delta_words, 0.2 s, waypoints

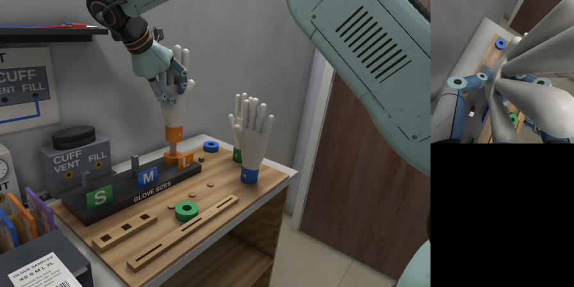R -94 192 733, 40 79 46, 75 0 -66, 27, tips 0 -27 147, 16 9 145, -15 11 145. Camera 424, 3 40 92, 100 -7 0

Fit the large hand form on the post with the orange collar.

R left 1 down 3 near 1 tipaway 0 close 16t500518493i499489497m501489497
